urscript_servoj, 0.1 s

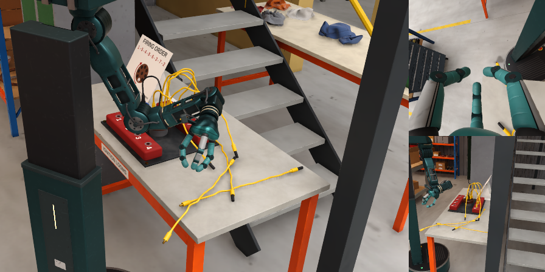R joints 71 19 100 -79 -98 -136, 12 -402 1111, -64 1 -77, 68 46 -57, 30, tips 0 -23 152, 20 11 153, -20 12 152. Torso joints 826. Base. Camera -1161 -924 1952, 80 34 -50, 42 -91 6
servoj([1.2372, 0.3380, 1.7437, -1.3857, -1.7034, -2.3809])
rq_move(204)
set_thumb([0.000, -0.023, 0.152])
set_index([0.020, 0.011, 0.153])
set_middle([-0.020, 0.012, 0.152])
set_torso([0.826])
set_base([0.000, 0.000, 0.0000])

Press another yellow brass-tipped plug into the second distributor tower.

servoj([1.2184, 0.2687, 1.7221, -1.3349, -1.6334, -2.4274])
rq_move(203)
set_thumb([0.000, -0.023, 0.153])
set_base([0.000, 0.000, -0.0001])
